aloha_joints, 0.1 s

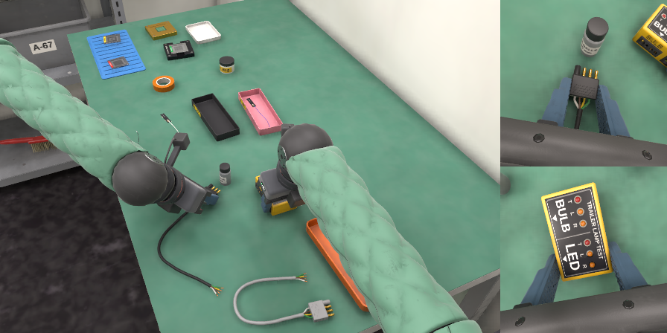R joints 35 94 -33 124 94 -70 -2, 595 -516 839, 28 19 -94, 55 -83 -1, 57. L joints 104 -4 -102 110 -125 73 -82, 583 -361 836, 59 -30 -75, -45 -89 0, 31. Torso joints 465. Camera -11 -586 1530, 70 15 -70, 21 -98 0
[1.822, -0.075, -1.787, 1.919, -2.174, 1.283, -1.432, 0.28, 0.606, 1.637, -0.581, 2.168, 1.637, -1.213, -0.029, 0.52, 0.465]

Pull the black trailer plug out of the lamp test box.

[1.821, -0.076, -1.788, 1.917, -2.173, 1.282, -1.433, 0.40, 0.606, 1.636, -0.581, 2.168, 1.637, -1.214, -0.028, 0.69, 0.465]
